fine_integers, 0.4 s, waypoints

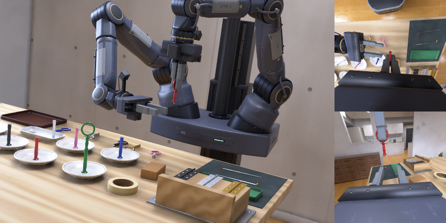R 518 -53 938, 29 96 2, 96 -29 0, 34. L 516 -9 1026, 0 -1 -100, 24 97 -1, 4. Camera 1753 424 1223, -92 -34 -21, -36 92 12
51767,-5284,93775,-14022,-10406,-14374,3413,51634,-926,102551,3779,31176,-110,393

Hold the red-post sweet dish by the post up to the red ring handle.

58260,-11608,93602,-16532,-9801,-15123,3413,51652,-876,102615,-4683,31014,-102,0
